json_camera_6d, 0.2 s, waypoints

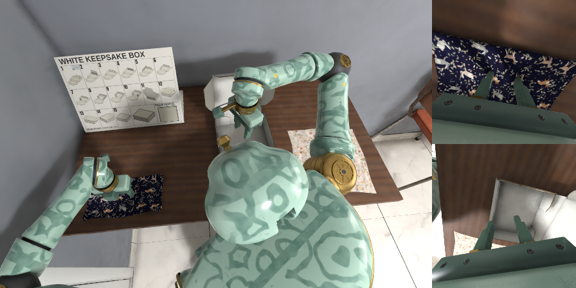R 87 -47 717, 3 50 87, -55 -71 43, 42. L -329 180 770, 2 50 86, 100 -9 3, 44. Base. Camera 764, -2 -50 -87
{"right": {"position": [0.087, -0.047, 0.717], "rotation": [-0.833, 0.491, -0.254, -0.552, -0.714, 0.431], "gripper": 0.042}, "left": {"position": [-0.329, 0.180, 0.770], "rotation": [-0.095, -0.859, 0.502, 0.995, -0.094, 0.027], "gripper": 0.044}, "base": [0.000, 0.000, 0.000]}

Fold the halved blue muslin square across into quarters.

{"right": {"position": [0.088, -0.047, 0.717], "rotation": [-0.833, 0.491, -0.254, -0.552, -0.714, 0.431], "gripper": 0.042}, "left": {"position": [-0.329, 0.181, 0.773], "rotation": [-0.095, -0.859, 0.502, 0.995, -0.094, 0.028], "gripper": 0.041}, "base": [0.000, 0.000, 0.000]}
